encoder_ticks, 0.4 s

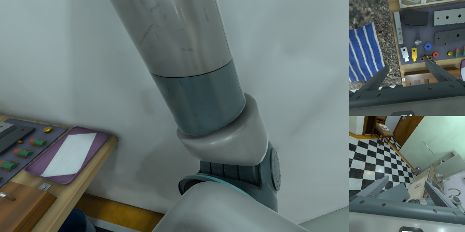R joints 147 -7 0 116 118 -75 36, -146 -3 443, -37 78 -50, 60 61 52, 128. L joints 147 51 -122 109 125 -95 71, 483 320 145, 0 0 -100, 37 -93 0, 128. Torso joints 528. Base. Head -57 40. Camera 99 -72 346, 42 -64 -65, -84 -55 0
3719,1968,2051,3373,3393,1193,2453,128,3718,2633,661,3291,3476,971,2859,128,528,0,0,2048,1401,2505

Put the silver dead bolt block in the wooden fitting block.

3718,1969,2052,3373,3394,1193,2453,128,3717,2633,661,3290,3476,972,2859,128,528,0,-7,2036,1401,2505
